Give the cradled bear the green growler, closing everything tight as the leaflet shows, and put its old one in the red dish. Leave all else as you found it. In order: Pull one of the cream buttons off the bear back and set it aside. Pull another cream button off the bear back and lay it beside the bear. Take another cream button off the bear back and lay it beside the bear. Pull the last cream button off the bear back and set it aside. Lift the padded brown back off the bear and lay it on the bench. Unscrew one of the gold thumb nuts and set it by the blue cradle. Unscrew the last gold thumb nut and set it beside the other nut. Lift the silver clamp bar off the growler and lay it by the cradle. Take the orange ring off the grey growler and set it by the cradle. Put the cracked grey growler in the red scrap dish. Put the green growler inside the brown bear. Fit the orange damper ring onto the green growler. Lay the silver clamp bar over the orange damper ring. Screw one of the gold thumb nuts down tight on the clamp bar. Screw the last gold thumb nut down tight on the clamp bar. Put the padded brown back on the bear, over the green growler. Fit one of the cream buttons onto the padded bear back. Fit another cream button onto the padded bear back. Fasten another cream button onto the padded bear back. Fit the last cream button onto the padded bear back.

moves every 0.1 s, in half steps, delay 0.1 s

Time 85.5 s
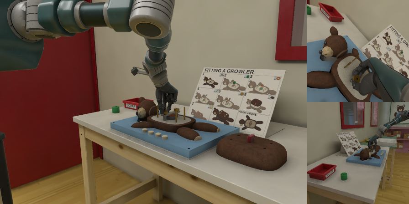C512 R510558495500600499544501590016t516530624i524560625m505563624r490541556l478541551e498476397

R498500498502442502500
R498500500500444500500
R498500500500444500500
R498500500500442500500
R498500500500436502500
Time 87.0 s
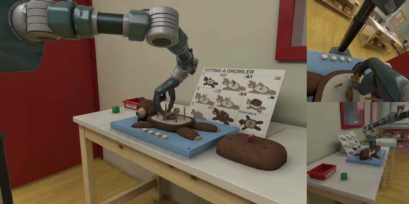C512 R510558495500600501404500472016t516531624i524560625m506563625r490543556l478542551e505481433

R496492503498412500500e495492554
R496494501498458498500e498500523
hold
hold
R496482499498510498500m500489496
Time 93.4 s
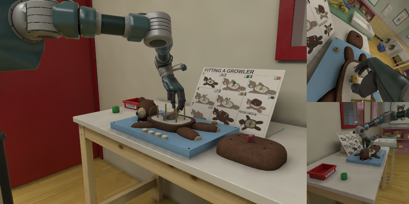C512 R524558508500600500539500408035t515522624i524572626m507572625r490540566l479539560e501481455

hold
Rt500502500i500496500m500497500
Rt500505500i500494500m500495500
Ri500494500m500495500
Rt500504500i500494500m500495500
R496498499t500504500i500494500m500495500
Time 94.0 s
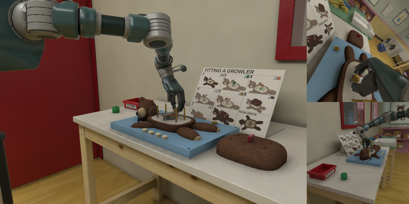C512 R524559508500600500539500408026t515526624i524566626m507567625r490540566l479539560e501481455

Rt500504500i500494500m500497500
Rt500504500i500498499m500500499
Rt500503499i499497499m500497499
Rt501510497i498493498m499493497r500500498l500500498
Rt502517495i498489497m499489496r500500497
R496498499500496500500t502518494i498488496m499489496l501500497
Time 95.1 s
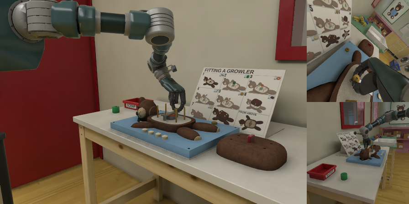C512 R524559508500600500577500437016t516531624i524561626m506563625r491540560l479540555e503478449

R496500499500378502500t500518494r500501497l500500498e509482403
R494500499500378502500
R494500499502380502500l500501498
R494500499502382502500r499501499e493494404
R494500499502388502500
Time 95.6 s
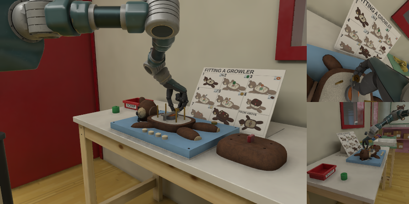C512 R524559508500600500592500539016t516531624i524561625m506563625r491541557l479541552e505474424

R494502499502408502500
R494502499502432502500r500501499l500501499
R494502499500448502500
R494502499500452502500
R496502499500452502500
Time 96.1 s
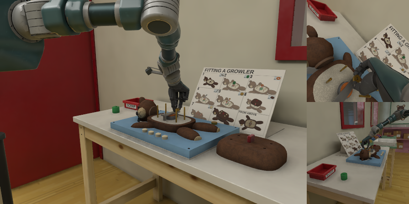C512 R524559508500600500545500589016t514530624i524559625m506563625r490542556l478542551e503473412

R496502499500452502500
R496502499500452502500
R498500498500452502500
R498500500500452502500t502519494i499492498r500501500
R496500501500452502500
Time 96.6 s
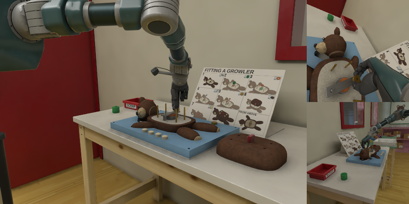C512 R524559508500600500504500600016t514530624i524559625m506563625r490542556l478542551e503473413

R498498500500440500500
R498498500500420502500e502550536
R498500500500406502500
R498500500501392504500m499492497
R500498502500382502500
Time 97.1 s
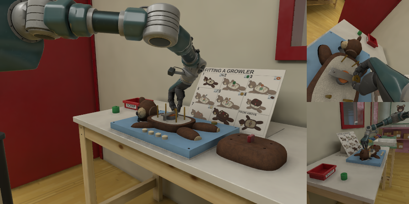C512 R524559508500600500441501581016t516529624i524559626m506562625r490543556l478542551e504481421

R500498502500378502500e493524631
R500498502500378502500
R500498502498378502500
R498498502498378502500t498519493i497490496e467504622
R498496502498378500500
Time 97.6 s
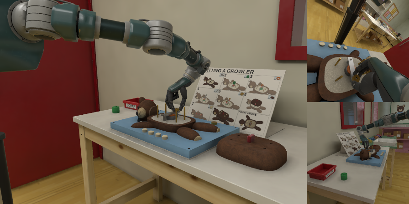C512 R524559507499600501401500484016t517531624i525560626m506562625r490543556l478542551e502487451

R498496502498390500500
R496496503498432500500t497518494
hold
R496496501500496498500
hold
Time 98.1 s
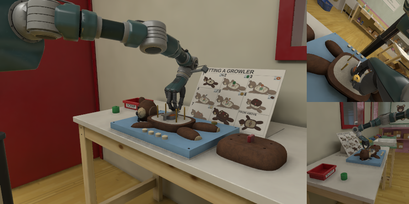C512 R524559508499600500430499429016t516531624i524561626m505563626r490543556l478542551e498486464

R496496501500500498500t497518494
Rt498513496i499492497m501493497
R496496501500504498500t500504499i500498499m500498499
R496496501500506498500t501500500i500501500m499500500
R496498501500510500500t500499500i499501500m499501500
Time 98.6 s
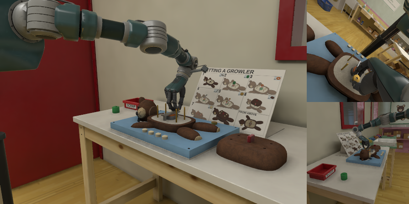C512 R524559508500600500429500430018t516530624i524562626m506564626r490543556l478542551e498486464

R496498501500516500500t500498500i499502500m500501500
R496498501500532498500t500497500i500502500m500502500
R496498499500552498500t500494500i500507500m500506500r500499502l500499501
R495498497500582498500t499494500i500509499r500498504l500498504e511504461
R497498496500608498500m501504499r500497505l501497504
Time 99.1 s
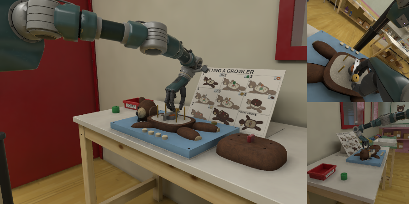C512 R524559508500600500411500454029t516525624i524568626m505569626r490542557l478541551e498487462

R497498494500620498500i500502499r500499506l501499505
R495500495502622498500i500499500e528492383
R493498497502622498500r500500504l500500502
R494498499502622498500l500500502
R494496499502618498500
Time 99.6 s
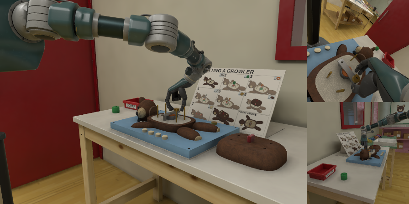C512 R524559508500600499417501556035t515522624i524572625m506571625r490540564l479539557e504485436

R494498499502610498500r500500501l500500502e493472404
R494498499502592500500
R496498501502574500500
R496500499500562498500e494482468
R496500499500560498500
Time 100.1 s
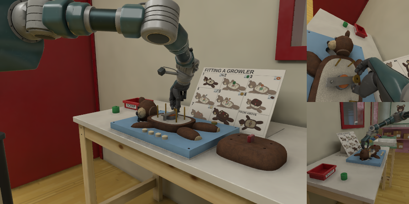C512 R524559508499600499487501599035t515522624i524572625m506572625r490540566l478539559e503479414

R496500499502558498500
R496498499502556500500
R496498501500554500500e502490498
R496498501500554498500
R496496503500558498500
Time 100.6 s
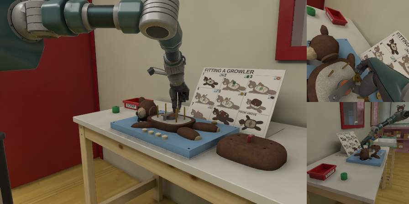C512 R524559508499600500536500593035t515522624i524572625m506572625r490540566l478539559e502476410

R498498500500568498500
R500498500500576498500
R500498500500584498500
R498498500500600498500e512504565
R500498500500614498500
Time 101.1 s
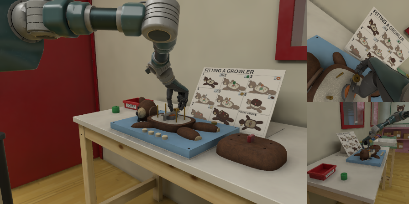C512 R524559508499600500586501551035t515522624i524572625m506572625r490540566l478539559e503478415

R500496502499620496500
R498500498498622498500
R498498498498622498500e493522607
R498498498498622498500
R498498498498622500500e484522590
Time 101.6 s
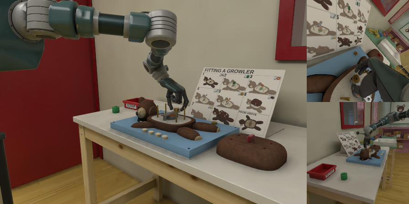C512 R524559508501600501585500448034t515522624i524572625m506572625r490540566l478539559e504482439

R496500499498608500500
R496496501498564500500
hold
hold
R496498499500500500500
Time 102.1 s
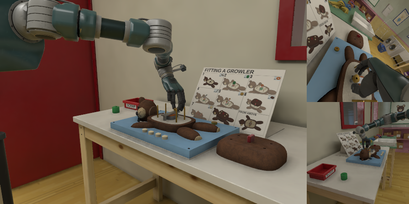C512 R524559508500600500540500408034t515522624i524572625m506572625r490540566l478539559e501486453

R498500498
Rt500503500i500497500m500497500
Rt500504500i500496500m500496500
Ri500496500m500496500
Rt500503500i500496500m500496500
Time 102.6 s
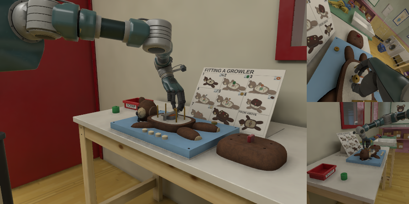C512 R524559508500600500539500408028t515525624i524569625m506568625r490540566l478539559e501486453

Rt500503500i500496500m500496500
Rt500503500i500496500m500496500
Rt500503500i500496500m500496500
Rt500499500i500496500m500495500
Rt500501500i500499500m500499500
R496498501t501509498i499497499m500497498r500500499l501500499
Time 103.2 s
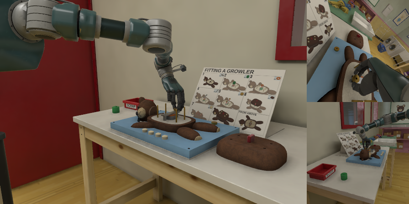C512 R524559508500600500540500408021t515527624i524563626m506563626r490540566l478539559e501486453

Rt501517496i499494498m500494497r500500497l501500497
Rt502520494i498491497m500491496
R498498498500492500500r500500497l501500497
R498498498500468500500t502519494i498489497m499489496r500500497l500500498
R498498498500438502500l500500498
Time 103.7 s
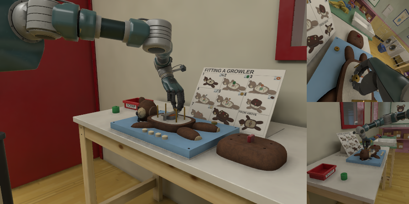C512 R524559508500600500541500409018t515530624i523563625m507563625r490540563l479539556e501486453

R498498498500408502500r500500497l500500498e514478443
R496498499500388502500t501518494m500491496l500501498
R496500499500380502500t500514496i499493498m501494498r500501497l500501498
R496500499502380502500t499516495i499492497m501493497l500501498e507480401
R494500499502380502500t499518494i499491497m500492497
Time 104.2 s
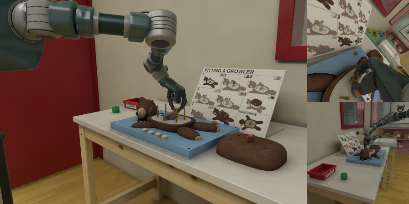C512 R524559508500600500595500469017t517530624i524562625m506561625r491540559l479540553e505481437

R494500499500380502500t499519494r499501499l500501499
R494500499500388502500m500491496r499501499l500501499
R494502499502396502500e491482437
R494502499502414502500r500501499
R494502499501432504500
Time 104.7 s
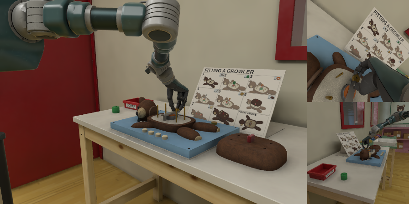C512 R524559508500600499575500566017t515531624i524562625m506563625r490542557l478542551e503477414

R494502499501442504500
R494502499501444504500
R494502499500446502500
R494502499500448502500
R494502501500448502500
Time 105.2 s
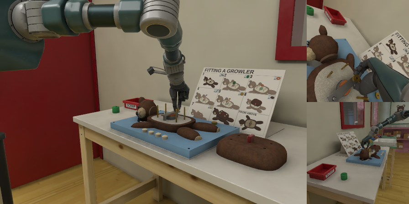C512 R524558508501600500528500596017t514531624i524561625m506563625r490542556l478542551e503475411

R496502501500448502500e502518514
R496500501500448502500t503519494r500501500
R496500499499438504500
R494500501499424504500
R494500501501414504500t501517495i498492497m499491497
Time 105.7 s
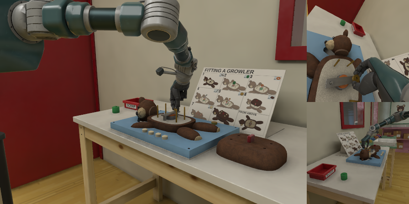C512 R525558508501600500480501598017t515530624i524561625m506562625r490543556l478542551e503478414

R496500501500400502500t501519494i498491497
R496500501500386502500
R498498500500380502500
R498498500498378502500e486520641
R498498500498378502500
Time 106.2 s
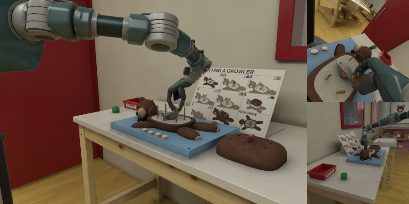C512 R524559508501600501410500543016t517530624i524561625m505561625r490543556l478542551e504485436

R498498500498378502500
R498498500498378502500t498518494e468504605
R498498500498384500500
R496496501498422498500
R496498501498468498500
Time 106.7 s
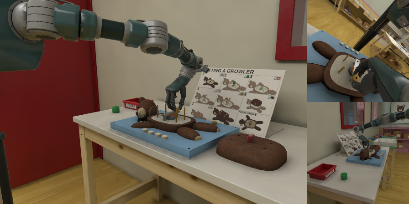C512 R524559508499600501420500440016t517531624i524562625m505562625r490543556l478542551e498486462

hold
hold
R498498498500502500500t498514496i498491497m500492497
R498498498500506500500t499505499i499497499m500497499
R496498499500508500500t500499500i500501500m500501500
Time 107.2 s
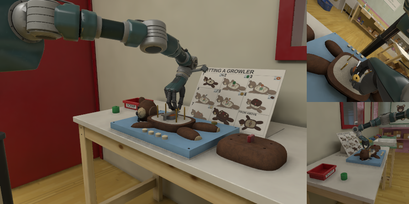C512 R524559508500600500429500429016t517531624i524562625m505562625r490543556l478542551e498485464

R496498501500512498500i500501500m500501500
R496498499500528498500t500499500i500502500m500502500
R496498499500550500500t500498500i500502500m500502500
R496500499500580500500t500495500i500505500m500505500r500500501l500500501e509506472
R495500497500606498500t499492500i499507500m501507500r500498503l500498504
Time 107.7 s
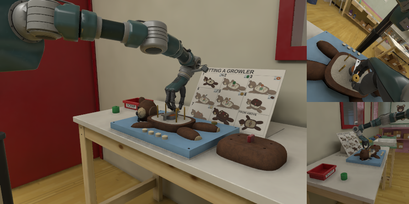C512 R524559508500600500415500447022t516528624i525565626m505565626r490543556l478542551e499486462

R497498494499618496500t499495500i499505500l500499503
R495498495502622498500r500498506l501498505e526494382
R494498499502622498500l500500503
R492498499502622500500l500500503
R494498499502618500500r500500502l500500502e500478386
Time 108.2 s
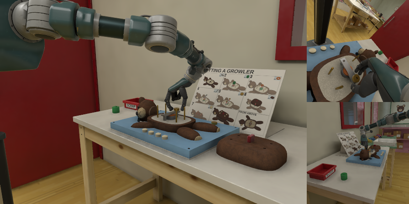C512 R524559508501600499411501545035t516522624i524572626m506572626r490540562l478540556e504485437

R494498499502612498500r500500502
R494498501502594498500r500500502
R494498501502574498500r500500502l501500501e494478452
R496500499502564498500
R496498501502560498500
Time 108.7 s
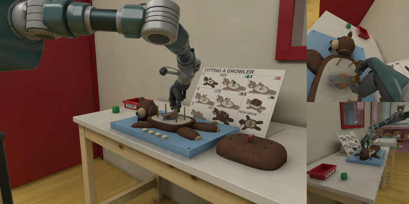C512 R524559508500600499480501598035t516522624i524572626m506572626r490540566l478539559e503479415

R494498499500558500500
R494498499500556500500
R496498499500554500500e502488498
R496498501500554498500
R498498502500558498500
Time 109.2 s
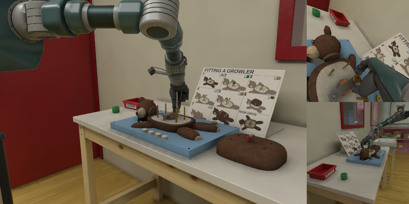C512 R524559508499600499531501595035t515522624i524572626m506572626r490540566l479540559e502476410

R498500500500566498500
R498498500502574498500
R498496500502582498500
R500496500500598498500e511506563
R500498500498614498500
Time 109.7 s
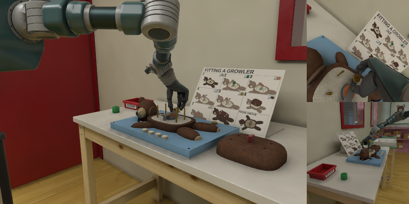C512 R524559508499600501580500560035t516522624i524572626m506572626r490540566l479540559e503477415

R500496502497622496500
R498500498498622498500
R498498498498622498500e494516601
R498498498498622498500
R498498500498622498500
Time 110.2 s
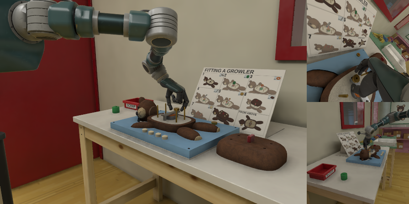C512 R524559508500600501591500459035t515522624i524572626m506572626r490540566l479540559e504481439

R496500499498612500500e482524570
R496498499498568500500
R496496499498524500500
R495498497
hold
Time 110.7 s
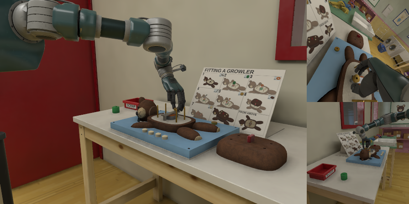C512 R524559508500600500539500408035t515522624i524572626m506572626r490540566l479540559e501485454

R498500500500500500500
Ri500498500m500499500
Rt500505500i500494500m500494500
R496498499i500494500
Rt499505500i500493500m500494500
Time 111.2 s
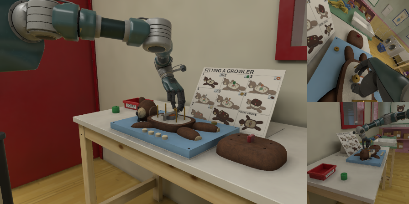C512 R524559508500600500539500408032t516523624i524569626m506570626r490540566l479540559e501485454

Rt499504500i500494500m500494500
Rt500504500i500493500m500494500
Rt500502500i500498499m500497499
Rt501507498i499495498m500496498r500500499
Rt501515495i498492497m500494496r500500497l500500497
Rt502520493i498489496m500491495
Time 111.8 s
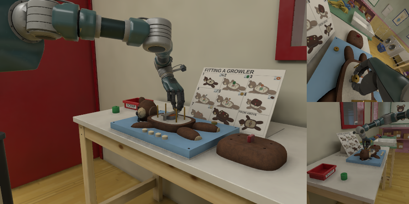C512 R524559508500600500539500408019t515528625i524562626m506563626r490540566l479540559e501485454

Rm500491496r500500497
R498498498500482500500m500490496r500500497l501500498
R498498500502456502500t500512497i499492498m499493498l501501498
R498498500502424502500r500500497l500501498
R496498501500398502500r500500497l500500498e515476434
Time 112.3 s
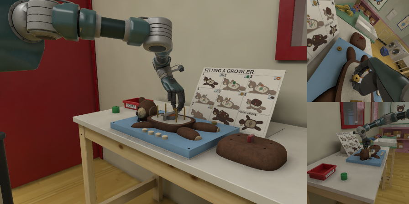C512 R524559508500600500552500415017t515530624i524561625m506563625r490540561l479540555e502484451

R496498501500384500500l500500498
R494500501500380502500t502516496m500492497r500501497l500501498
R494500499500380502500t502518494i498491497l500501498e505480402
R494500499502378502500t502520494i498490497m500490496
R494500499502382502500r499501499l500501499
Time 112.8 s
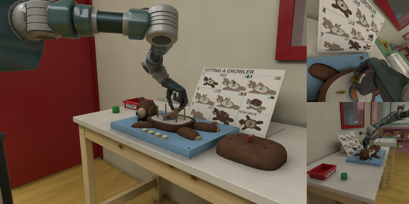C512 R524559508500600499600500499017t515529624i524561626m506562625r491541557l479541552e505479431

R494500499500386502500t502519494
R494502499500398502500r499501499e492482443
R494502499503420504500
R494502499501438504500
R494502499500444502500
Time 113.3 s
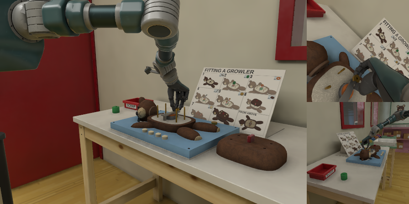C512 R524558508500600500559500581016t515530624i524561626m506562625r490542556l478542551e503475412

R496502499500446502500
R496502499501448504500
R496502499500450502500
R496502501500448502500
R496500501498448502500e500526514
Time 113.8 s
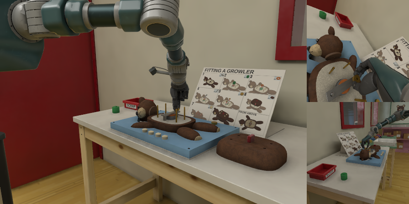C512 R524558508501600500514500599016t515530624i523560626m506562625r490542556l478542551e503475412

R496500501498442502500
R496500501499428504500e504536536
R496500501501416504500
R498500500501402504500t499519494m500492497r500501500
R498500502500390502500
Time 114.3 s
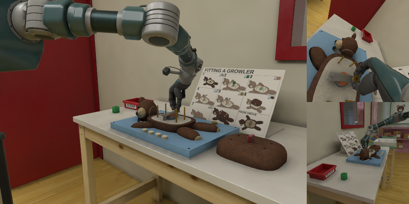C512 R524558508501600500456501590016t516529624i524560626m506561625r490542556l478542551e504481418

R498500502499382504500e496524627
R498498502499378504500
R500498502498376502500
R498498502498378502500e473508631
R498498502498378502500
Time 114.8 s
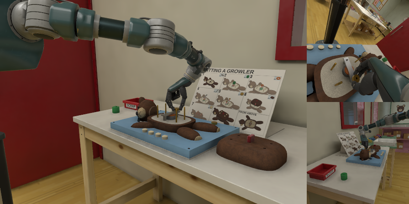C512 R524559508501600501400501506017t517530624i524561626m506562625r490543556l478542551e502487448

R499496504498378502500
R496496503498410500500
R496498503498456500500t498517494m500489495
hold
hold
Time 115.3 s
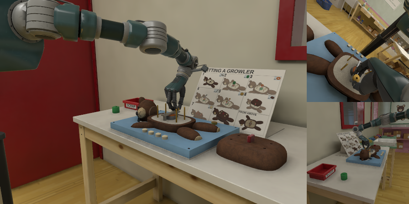C512 R524559508500600501430500429016t515531624i524562626m506563626r490543556l478542551e498486463

Rt499516495
R494498503500504498500t500508498i499495498m500494498
R494498503500508498500t501500500i500501500m500499500
R494498503500510500500t500499500m500501500
R494498501500514500500t500498500i500501500m500501500
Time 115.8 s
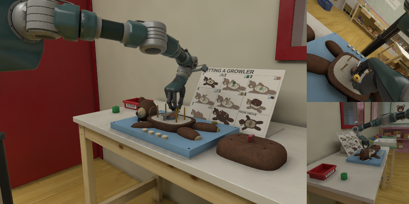C512 R524559508501600500429501430018t515531624i524563626m506565626r490543556l478542551e498486463

R494498501500530500500t500498500i500501500m500501500e500504502
R494498499500552500500t500497500i499503500m500502500
R494498499500582500500t500493500i499509499m500507499r500498503l500500502
R495498497500606498500t500494500i499509498m500506499r500498507l501498505e521504435
R495498497500618498500i500505499m500503499l501497505
